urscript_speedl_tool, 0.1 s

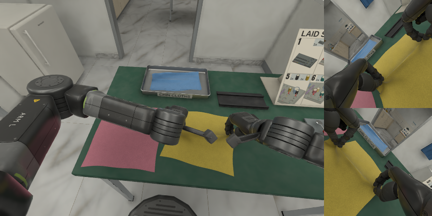R 246 480 260, 6 100 4, -13 -3 99, 0, tips 16 41 123, 23 56 125, 7 55 125, -10 43 56, -22 42 51. L 56 480 287, -1 100 7, -32 6 -95, 0, tips 14 -42 124, 24 -46 124, 6 -49 125, -11 -43 56, -22 -42 51. Base. Head 6 49. Camera 518, 0 78 62, 100 1 0

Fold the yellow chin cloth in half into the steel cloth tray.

speedl(in_tool([-0.002, 0.009, -0.034, 0.00, 0.00, 0.00]), a=5) # right
rq_move(255) # right
set_thumb([0.000, 0.000, 0.000]) # right
set_index([0.000, 0.000, 0.000]) # right
set_middle([0.000, 0.000, 0.000]) # right
set_ring([0.000, 0.000, 0.000]) # right
set_little([0.000, 0.000, 0.000]) # right
speedl(in_tool([0.002, -0.007, -0.028, 0.00, 0.00, 0.00]), a=5) # left
rq_move(255) # left
set_thumb([0.000, 0.000, 0.000]) # left
set_index([0.000, 0.000, 0.000]) # left
set_middle([0.000, 0.000, 0.000]) # left
set_ring([0.000, 0.000, 0.000]) # left
set_little([0.000, 0.000, 0.000]) # left
set_base([0.000, 0.000, 0.00])
set_head([0.00, 0.00])
